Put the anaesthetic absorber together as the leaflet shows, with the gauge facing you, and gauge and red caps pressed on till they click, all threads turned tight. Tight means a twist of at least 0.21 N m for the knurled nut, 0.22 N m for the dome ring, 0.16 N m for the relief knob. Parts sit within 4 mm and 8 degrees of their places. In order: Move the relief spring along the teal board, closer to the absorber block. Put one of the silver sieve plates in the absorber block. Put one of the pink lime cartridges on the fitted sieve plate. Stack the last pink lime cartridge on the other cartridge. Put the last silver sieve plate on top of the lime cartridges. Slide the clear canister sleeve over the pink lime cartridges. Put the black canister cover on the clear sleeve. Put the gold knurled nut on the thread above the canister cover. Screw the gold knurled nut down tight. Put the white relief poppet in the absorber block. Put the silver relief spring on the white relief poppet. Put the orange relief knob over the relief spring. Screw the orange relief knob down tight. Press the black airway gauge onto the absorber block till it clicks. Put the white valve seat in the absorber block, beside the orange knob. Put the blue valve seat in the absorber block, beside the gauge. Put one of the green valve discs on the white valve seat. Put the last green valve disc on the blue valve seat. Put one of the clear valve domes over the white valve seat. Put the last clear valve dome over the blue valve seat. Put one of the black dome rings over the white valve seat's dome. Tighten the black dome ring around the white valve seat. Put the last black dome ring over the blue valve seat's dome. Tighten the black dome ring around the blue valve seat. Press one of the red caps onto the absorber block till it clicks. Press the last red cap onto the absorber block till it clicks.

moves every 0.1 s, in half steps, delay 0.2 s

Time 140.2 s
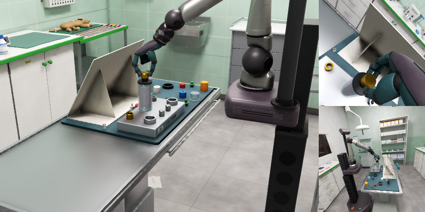C522 R487604601500600499407501536025t514526624i523567625m506566625r490542556l478542551e588504594

R498498501503608501500m500497499r500501500
R498498501503620501500t503509498i500495499
R499498503502628499500i500496499m500498499
R498498501502626499500t504509498
R500500500502594499500i499497499m500499500
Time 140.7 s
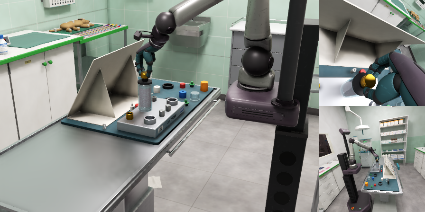C522 R487604601500600500466500594026t514525624i524566625m506565625r490543556l478542551e578508577

hold
Rt503511498i499497499m500497499
R502498503499506498500t503512497i499496499m500495498
hold
hold
